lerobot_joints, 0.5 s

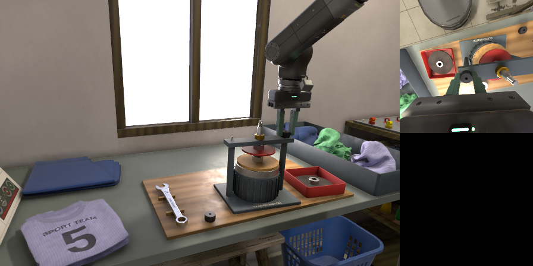R joints -11 38 89 0 53 26, 548 28 210, 0 0 -100, 26 97 0, 28. Torso joints 501. Base. Camera -19 618 423, 85 -45 -28, -47 -88 2
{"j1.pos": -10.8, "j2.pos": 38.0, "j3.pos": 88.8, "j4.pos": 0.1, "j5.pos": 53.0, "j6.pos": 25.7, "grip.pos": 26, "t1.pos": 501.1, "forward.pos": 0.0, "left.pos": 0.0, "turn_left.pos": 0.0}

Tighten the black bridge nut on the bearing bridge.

{"j1.pos": -11.0, "j2.pos": 38.1, "j3.pos": 88.7, "j4.pos": -0.1, "j5.pos": 53.0, "j6.pos": 88.5, "grip.pos": 0, "t1.pos": 501.0, "forward.pos": 0.0, "left.pos": -0.1, "turn_left.pos": 0.0}
